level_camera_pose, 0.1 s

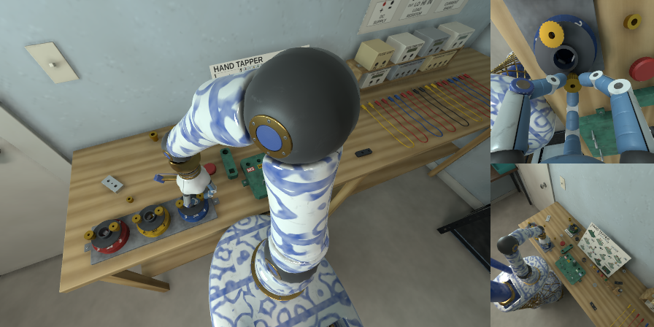R -143 595 292, 0 100 1, 46 -1 89, 18, tips 0 -17 145, 15 10 146, -14 9 146. Base. Head -22 55. Camera 675, 0 82 57, 100 0 0
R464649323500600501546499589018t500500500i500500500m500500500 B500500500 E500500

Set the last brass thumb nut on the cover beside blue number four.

R464649323499600501582500557003t500517490i475486483m524486483
